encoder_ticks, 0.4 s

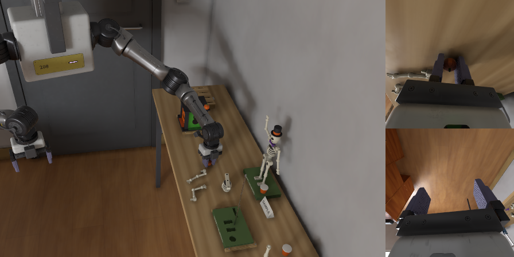R joints 81 37 -76 90 83 -98 52, 579 -203 268, 0 0 -100, 0 100 0, 94. L joints 50 42 -50 49 62 -79 -2, 592 502 15, 0 0 -100, 2 100 0, 26. Torso joints 380. Base. Camera 1611 -199 1166, -68 40 -62, 46 89 7
2974,2471,1178,3074,2993,930,2636,94,2615,2531,1481,2607,2752,1148,2022,26,380,0,0,2048

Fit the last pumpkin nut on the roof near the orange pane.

2972,2472,1178,3076,2993,931,2637,94,2597,2617,1482,2765,2786,1096,2133,13,381,0,0,2048
